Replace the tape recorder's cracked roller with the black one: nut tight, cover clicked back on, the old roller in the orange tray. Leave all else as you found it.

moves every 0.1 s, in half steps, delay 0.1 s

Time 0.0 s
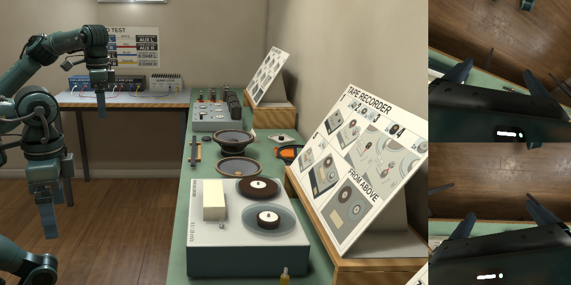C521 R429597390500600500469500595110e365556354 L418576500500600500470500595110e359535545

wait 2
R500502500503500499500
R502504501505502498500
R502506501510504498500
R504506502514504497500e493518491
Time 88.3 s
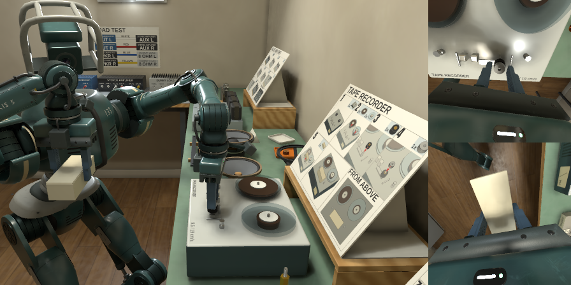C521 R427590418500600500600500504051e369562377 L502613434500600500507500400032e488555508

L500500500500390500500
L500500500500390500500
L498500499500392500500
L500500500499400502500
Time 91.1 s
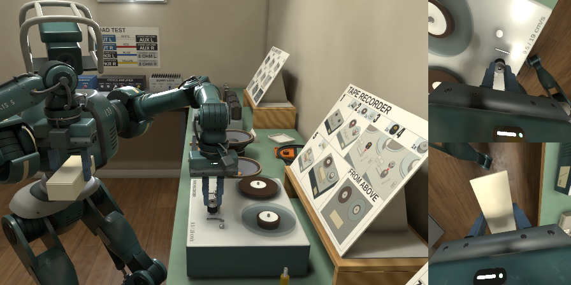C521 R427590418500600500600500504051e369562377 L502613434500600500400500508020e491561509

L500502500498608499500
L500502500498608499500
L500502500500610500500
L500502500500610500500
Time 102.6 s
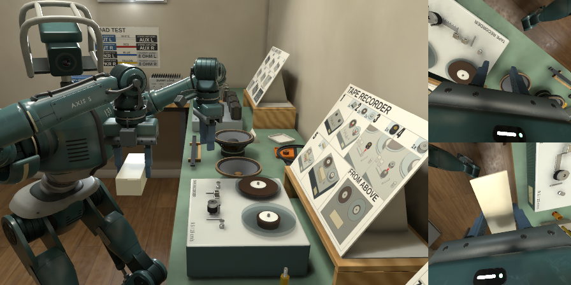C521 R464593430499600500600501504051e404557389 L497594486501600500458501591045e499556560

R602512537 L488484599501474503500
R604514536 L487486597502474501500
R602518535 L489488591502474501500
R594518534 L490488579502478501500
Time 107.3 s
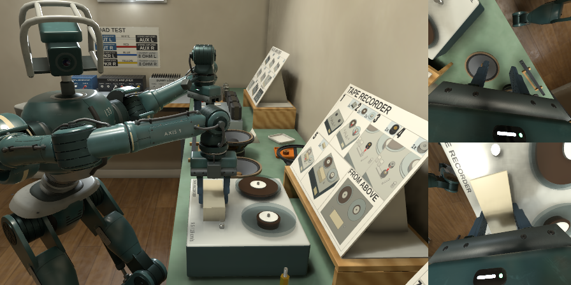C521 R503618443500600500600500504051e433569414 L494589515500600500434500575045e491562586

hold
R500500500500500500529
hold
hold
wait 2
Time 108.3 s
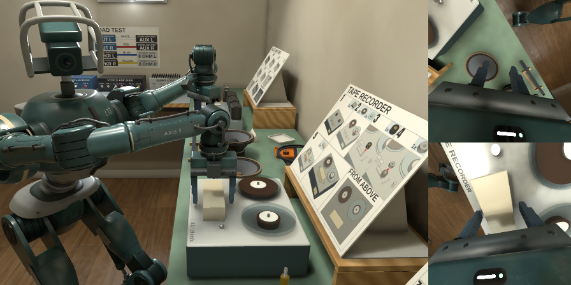C521 R503616443500600500600500504080e433567414 L494589515500600500434500575045e491562586

R496434500
R486434496
R472444490
R455454483
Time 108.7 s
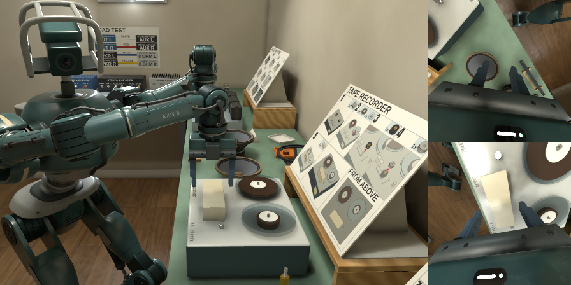C521 R500602443501600500600499504080e431561414 L494589516500600500434500575045e491562586

R436460477e453472447
R425466472e443472441
R423468471e442482442
R430472476
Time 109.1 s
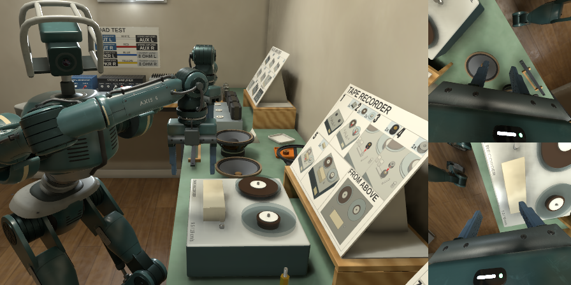C521 R486594438501600500600499504080e419556402 L494589516500600500434500575045e491562586

R449480482
R468486488
R485494494
hold
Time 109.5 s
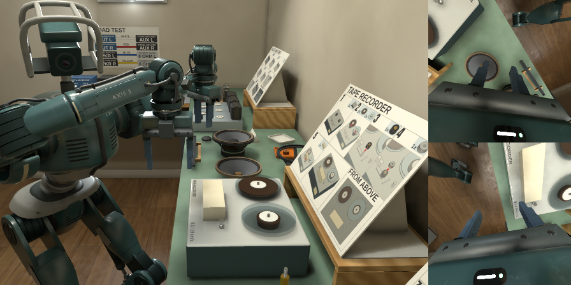C521 R476590434501600500600499504080e413555397 L494589516500600500434500575045e491562586

hold
hold
hold
hold
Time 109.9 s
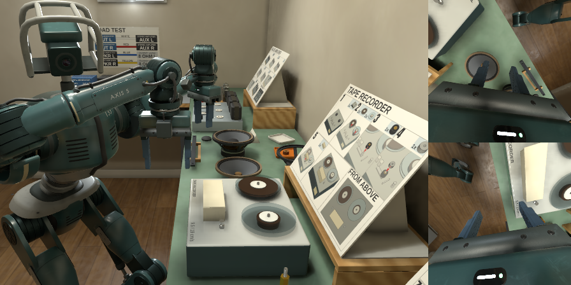C521 R476590434500600500600500504080e414555397 L494589516500600500434500575045e491562586

hold
hold
hold
hold
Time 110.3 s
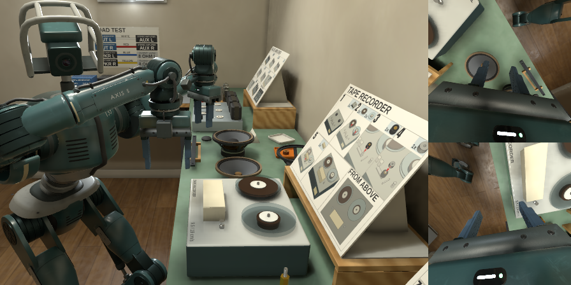C521 R476590434500600500600500504080e414555397 L494589516500600500434500575045e491562586

done
